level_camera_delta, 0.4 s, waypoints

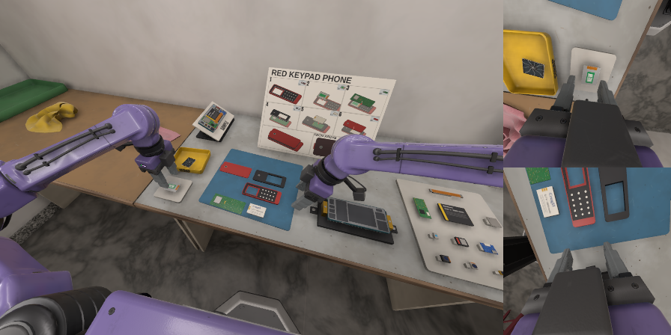R 143 451 290, -32 94 11, 34 1 94, 60. L -267 447 356, 0 100 0, -27 0 -96, 45. Base. Head 11 48. Camera 503, 0 75 67, 100 0 0

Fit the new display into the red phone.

R500500500 L502528493499498500500 B500500499 E499500
